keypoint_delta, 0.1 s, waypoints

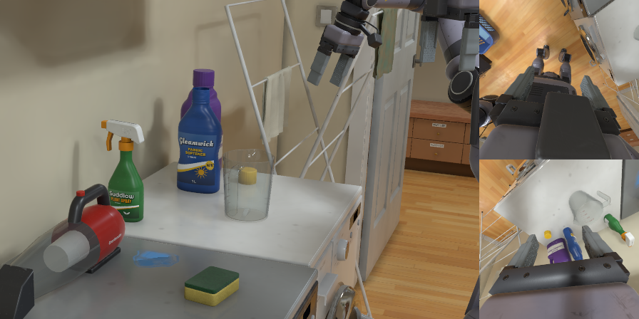R 210 288 1817, -31 95 9, -63 -13 -77, 86. L 375 180 1413, 0 100 0, -45 0 89, 94. Camera 610, 1 26 97, 100 -4 0

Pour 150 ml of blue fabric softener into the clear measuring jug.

R477528526494510473449465546 L500500500
